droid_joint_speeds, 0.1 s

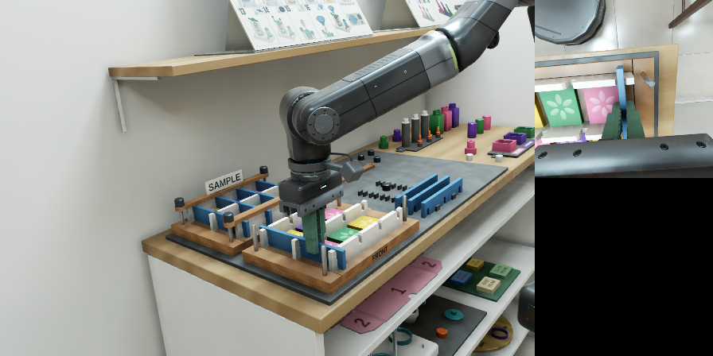R joints -75 37 74 0 69 53, 258 506 61, 0 0 -100, -38 92 0, 7. Torso joints 327. Base. Camera -386 845 414, 88 -36 -30, -40 -91 -9

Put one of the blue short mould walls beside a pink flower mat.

[0.00, 0.00, 0.00, 0.00, 0.00, 0.00, 0.78, 0.000, 0.000, 0.000, 0.00]
